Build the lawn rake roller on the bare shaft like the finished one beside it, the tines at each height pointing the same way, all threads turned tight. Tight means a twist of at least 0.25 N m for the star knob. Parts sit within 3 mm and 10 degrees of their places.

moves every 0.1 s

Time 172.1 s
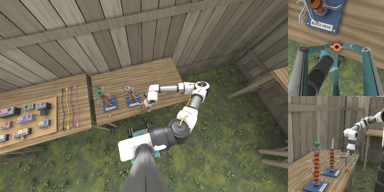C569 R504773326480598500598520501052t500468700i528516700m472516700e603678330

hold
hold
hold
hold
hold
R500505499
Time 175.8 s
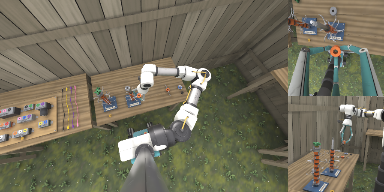C569 R491713335480598504596521483034t500476698i519512699m480512699e593654341

R462442526500506500500
R456451531500505500500e459473517
R455465532500504500500
R458482528
R469495521501502500500
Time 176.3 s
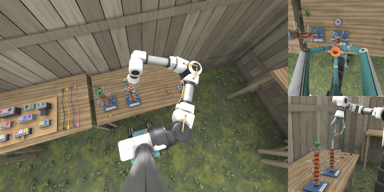C569 R475699347480598504595520477034t500476698i519512699m480512699e577646349

R481500512
hold
hold
R499499499
hold
hold
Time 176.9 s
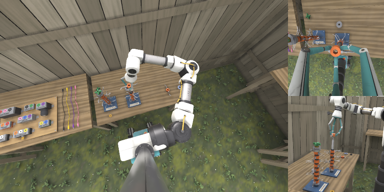C569 R472699350480598505595521476034t500476698i519512699m480512699e573646350

hold
R499508499
R499517499
R499526499
R500529499
R499532499
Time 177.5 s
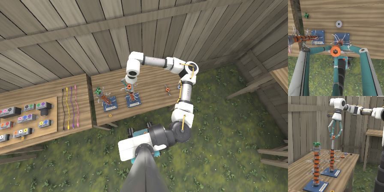C569 R472706350480598505595521476034t500476698i519512699m480512699e573649350

R499535499
R499541499
R499546499
R499544499t500507499i488492496m513492496
R499536499t500505499i491494497m510494497
